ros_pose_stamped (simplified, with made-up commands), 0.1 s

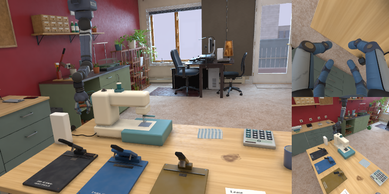R 344 59 871, -12 -2 -99, 92 -38 -11, 57, tips 0 -36 147, 35 0 147, 0 37 147, -36 0 147. Base. Camera 1758 788 1345, -95 -18 -26, -17 98 -7
pose: {position: {x: 0.3440, y: 0.0587, z: 0.8712}, orientation: {x: -0.828, y: -0.557, z: 0.056, w: 0.026}}
gripper: {position: 0.0570}
thumb: {thumb_x: 0.0000, thumb_y: -0.0363, thumb_z: 0.1469}
index: {index_x: 0.0355, index_y: 0.0002, index_z: 0.1468}
middle: {middle_x: -0.0003, middle_y: 0.0367, middle_z: 0.1466}
ring: {ring_x: -0.0360, ring_y: 0.0002, ring_z: 0.1468}
base: {forward: 0.0000, left: 0.0000, turn_left: 0.000}

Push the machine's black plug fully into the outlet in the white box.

pose: {position: {x: 0.3361, y: 0.0464, z: 0.8480}, orientation: {x: -0.841, y: -0.532, z: 0.086, w: 0.039}}
gripper: {position: 0.0569}
thumb: {thumb_x: 0.0000, thumb_y: -0.0363, thumb_z: 0.1471}
index: {index_x: 0.0358, index_y: 0.0002, index_z: 0.1469}
middle: {middle_x: -0.0003, middle_y: 0.0372, middle_z: 0.1467}
ring: {ring_x: -0.0359, ring_y: 0.0002, ring_z: 0.1468}
base: {forward: 0.0003, left: 0.0002, turn_left: 0.000}
